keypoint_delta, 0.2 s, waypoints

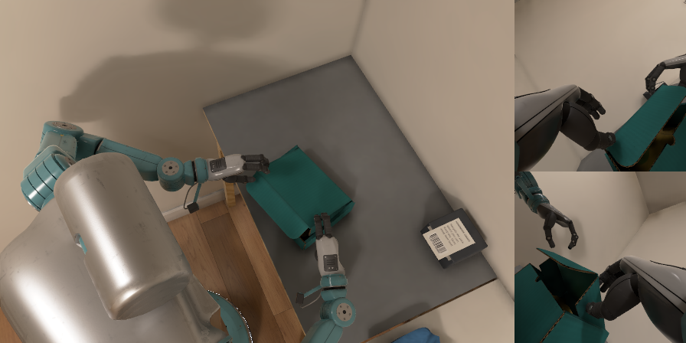R 160 1144 394, -6 49 87, -4 -87 49, 33, tips 15 23 125, 21 71 125, 4 70 125. L 1 1085 514, 73 68 12, -66 74 -17, 40, tips 15 -19 124, 21 -74 126, 4 -74 126. Base. Camera 1254, 0 90 43, 100 0 0

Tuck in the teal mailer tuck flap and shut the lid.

R500500500500497502500505498t501501501i500498500m500500500 L514495474481512505491511514t500500500i500499500m500500500 B500500500
